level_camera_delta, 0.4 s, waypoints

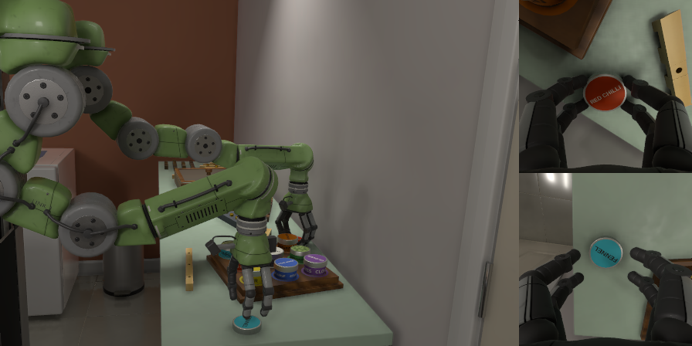R -2 457 891, 0 100 0, -36 0 93, 64, tips 18 -40 146, 18 40 147, -18 40 147, -18 -40 146. L 131 499 1395, 0 100 0, -79 0 61, 43, tips 19 29 147, 18 -30 146, -18 -31 146, -18 29 146. Base. Camera 515, 1 21 98, 100 -4 0

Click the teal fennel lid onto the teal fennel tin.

R500500500500500500500t500500500i500500500m500500500r500500500 L495447492500502500485t500492498i500513497m500513497r500488497 B500500500
